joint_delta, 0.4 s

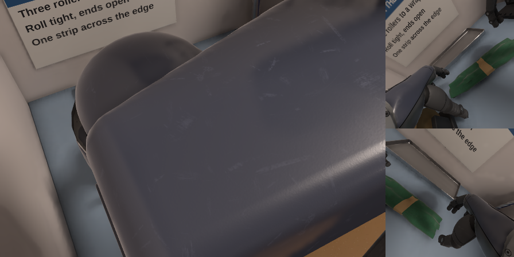R joints -16 6 -8 96 -14 -66 24, 476 -73 925, 3 0 -100, 100 4 3, 62, tips 15 8 124, 24 85 125, 6 86 125, -10 40 66, -21 39 60. L joints 1 -8 -5 101 5 -49 -8, 455 153 904, 14 -3 -99, -98 17 -14, 96, tips 27 3 126, 24 -111 122, 6 -110 125, -10 -40 70, -22 -39 67. Torso joints 729. Base. Camera -123 266 1643, 57 -25 -78, -44 -90 -3

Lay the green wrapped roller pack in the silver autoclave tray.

R498500498492497506506515t500491500i500509500m500509500r500500500l500500500 L500520499488498481504485t488496499i500519503m500516500r500500496l501500493 B500500500
